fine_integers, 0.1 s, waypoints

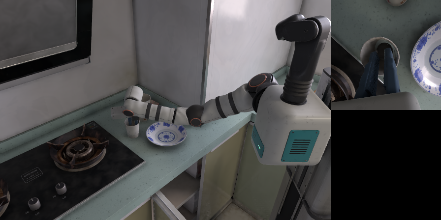R 564 -376 883, 9 -39 -92, -97 -24 0, 16. Camera 394 638 1620, 2 -83 -55, -100 -2 -1
56376,-37589,88255,22398,-17571,4700,1558

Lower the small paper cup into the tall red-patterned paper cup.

56185,-37720,87470,22310,-17507,4831,3898
